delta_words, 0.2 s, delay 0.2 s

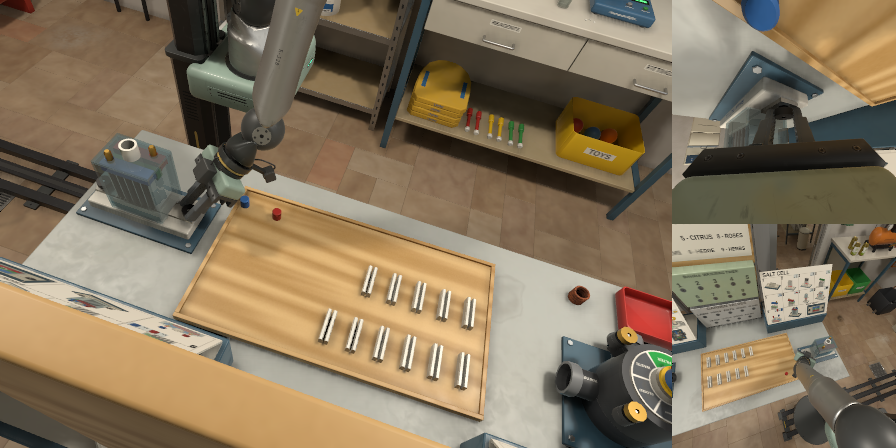R -197 704 516, -61 73 -30, 44 0 -90, 25. Base. Camera 757, 10 81 58, 99 -13 0

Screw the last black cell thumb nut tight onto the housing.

R left 1 near 2 cw 34 close 25 B500500500
